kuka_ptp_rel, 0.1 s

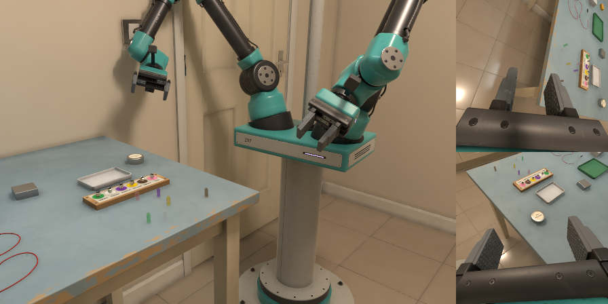R joints 24 16 120 83 43 22, 512 -306 193, 68 61 -41, 73 -63 26, 94. L joints 18 22 111 108 14 64, 621 335 177, 80 -20 -57, 4 -92 38, 41. Camera 1330 679 399, -74 -59 -32, -63 78 0

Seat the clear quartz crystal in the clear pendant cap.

L: PTP_REL {A1 -1.83, A2 2.23, A3 -2.58, A4 1.27, A5 -3.47, A6 -0.79}
L: GRIP(41.5)
